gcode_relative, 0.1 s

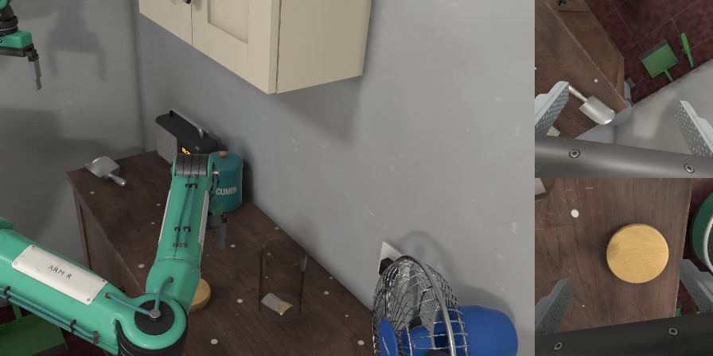R 376 -585 133, 1 -1 -100, -80 60 -2, 110. L 574 -70 394, 0 0 -100, 0 100 0, 110. Camera -550 -915 917, 84 17 -52, 21 -98 3

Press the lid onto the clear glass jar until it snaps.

T1 G91 G1 X0.0 Y7.1 Z-14.9
T2 G91 G1 X0.1 Y-0.3 Z-0.1
